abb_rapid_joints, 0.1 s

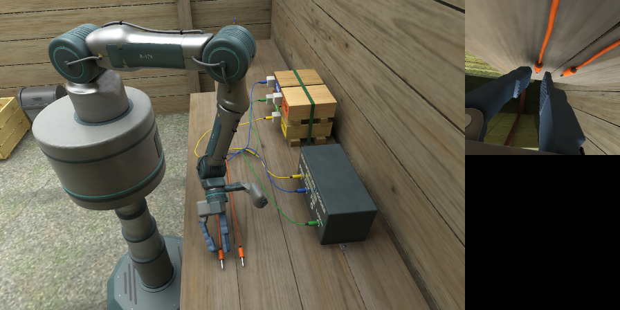R joints 33 81 117 56 -65 27, 284 -384 33, -10 -82 -56, 97 -21 13, 21. Torso joints 410. Camera 191 -873 810, 20 74 -65, 95 -30 -4
MoveAbsJ [32.7,80.6,117.3,55.5,-64.9,27.2], vmax, fine, tool0;
g_MoveTo 21.1;
Set_torso [409.6];

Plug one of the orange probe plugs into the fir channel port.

MoveAbsJ [32.8,82.2,115.9,55.2,-65.0,27.5], vmax, fine, tool0;
